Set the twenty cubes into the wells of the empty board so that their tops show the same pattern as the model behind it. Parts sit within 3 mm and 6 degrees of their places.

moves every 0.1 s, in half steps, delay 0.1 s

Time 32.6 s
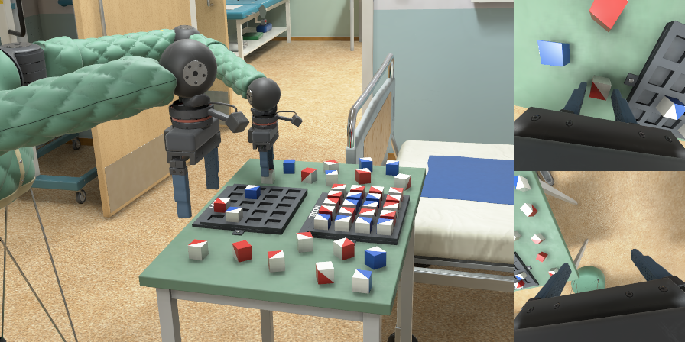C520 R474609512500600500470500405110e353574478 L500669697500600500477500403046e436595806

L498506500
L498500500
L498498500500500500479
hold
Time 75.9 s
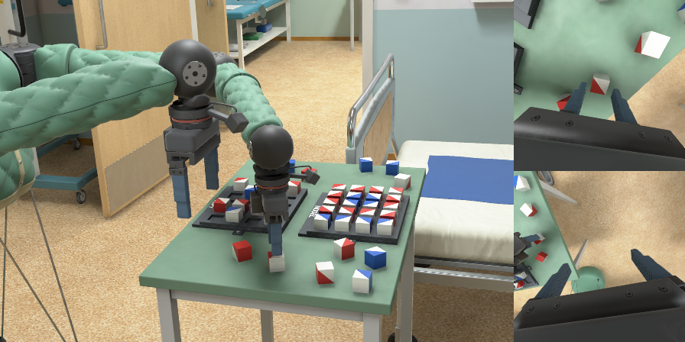C520 R474609512500600500470500405110e353574478 L503663573500600500511500401046e467596695

L498524501500500498500
L500530502
L500526502
L500518502
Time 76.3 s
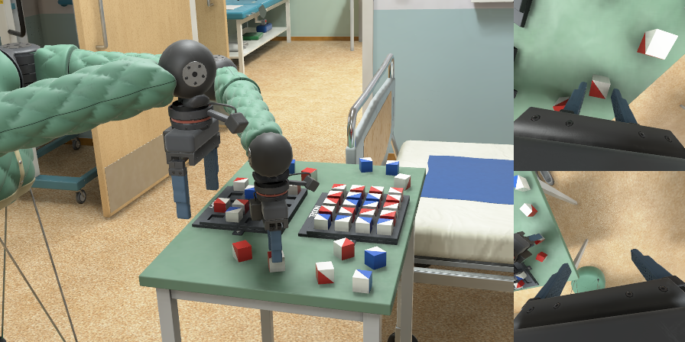C520 R474610512500600500470500405110e353574478 L503668573500600500511500401046e467599695

L498508501
hold
hold
L499496504498500500479
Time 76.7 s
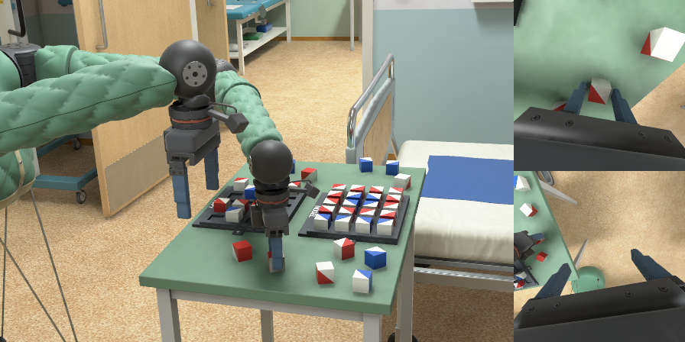C520 R474609512500600500470500405110e353574478 L503670573500600500511500401046e467600694

hold
L499498504500500500500
hold
hold
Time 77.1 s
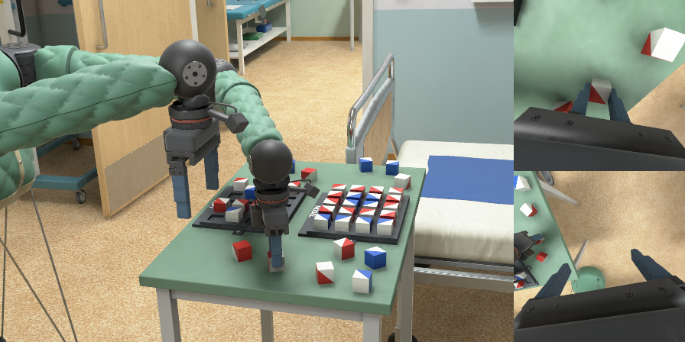C520 R474609512500600500470500405110e353574478 L503670573500600500511500401031e467600695

hold
L500494502
L499474506500502500490e499494487
L499450512e500480498
L502436537500506500500e503476521
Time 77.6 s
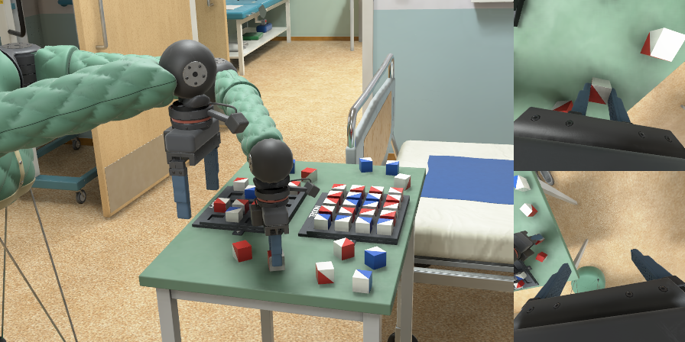C520 R474610512500600500470500405110e353575478 L503668573500600500510500400031e468597696

Re515504506 L504432563500512500500e508476547
L505452585500516500500e506484569
L505476602500518502500e506498581
L508486607500516502500
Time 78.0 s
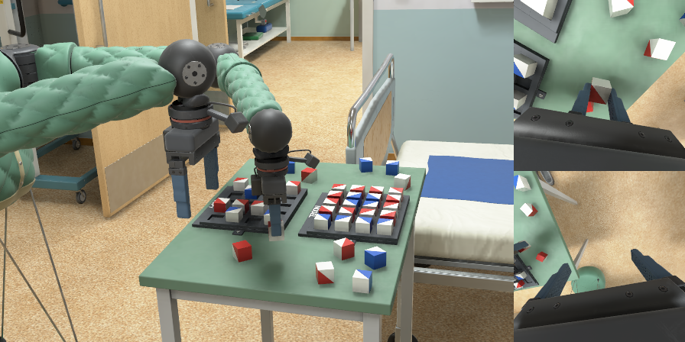C520 R473610512500600500470500405110e353575478 L504657588501600499500499400031e469591713

L508494609502516500500
L506500606502518500500
L506498606500518500500e493506583
L508496607500516502500e489504582
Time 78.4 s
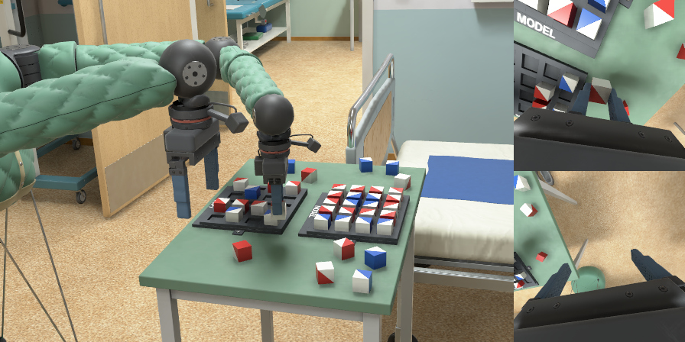C520 R474610512500600500470500405110e353575478 L506656611501600500487500401031e468591735

L508498607500516500500e486506579
L506508606502516500500e484510576
L507516602502516500500e481516574
L505524583500512500500e485518554
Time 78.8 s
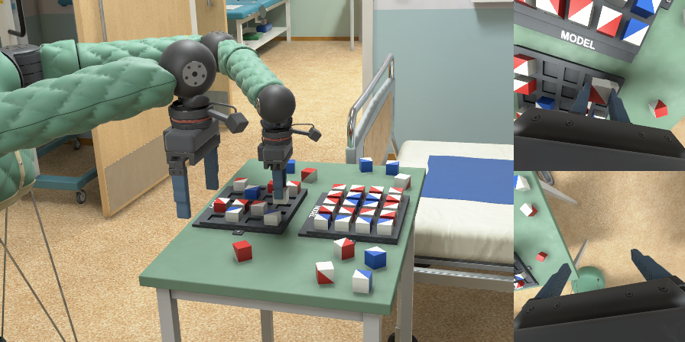C520 R473609512500600500470500405110e353575478 L508657633500600500476500403031e464592755

L504532563500508500500
L501528531
L501520513
L499514504
